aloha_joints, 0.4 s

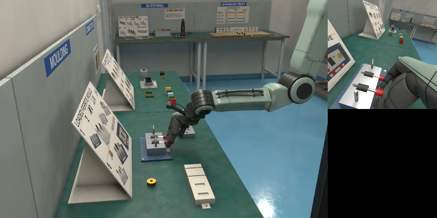R joints -3 8 84 -42 -80 113, 608 -114 46, 41 -6 -91, -14 -99 0, 16, tips 19 31 148, 20 80 150, 8 52 86, -13 49 78. Torso joints 758. Base. Camera 782 981 597, -13 -93 -35, -99 15 -1
[-0.054, 0.137, 1.465, -0.726, -1.388, 1.969, 0.14, 0.019, 0.031, 0.148, 0.020, 0.080, 0.150, 0.008, 0.052, 0.086, -0.013, 0.049, 0.078, 0.758, 0.000, 0.000, 0.000]

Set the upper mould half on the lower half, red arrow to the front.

[-0.054, 0.135, 1.546, -0.718, -1.447, 1.916, 0.14, 0.019, 0.032, 0.148, 0.020, 0.080, 0.150, 0.008, 0.052, 0.089, -0.013, 0.049, 0.080, 0.758, 0.000, 0.000, 0.000]
